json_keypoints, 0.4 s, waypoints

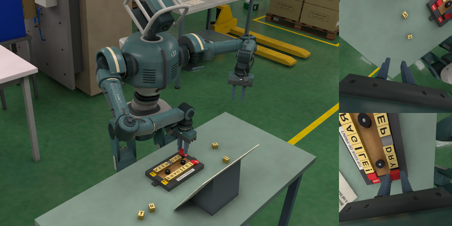R 300 29 62, -1 1 -100, -97 -26 0, 25. L 288 328 260, 0 0 -100, -66 -75 0, 30. Base. Camera 1511 -843 1163, -72 47 -52, 52 85 6
{"right": {"points": [300.8, 27.8, 182.3, 321.7, 34.9, 62.3, 278.4, 23.3, 62.4]}, "left": {"points": [287.7, 328.9, 379.7, 271.8, 309.7, 259.7, 304.7, 347.2, 259.7]}, "base": [0.0, 0.0, 0.000]}

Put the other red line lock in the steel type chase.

{"right": {"points": [300.8, 26.9, 174.3, 317.6, 32.9, 54.2, 282.6, 23.5, 54.3]}, "left": {"points": [287.7, 328.8, 379.8, 271.8, 309.6, 259.8, 304.7, 347.1, 259.8]}, "base": [0.0, -0.1, 0.000]}
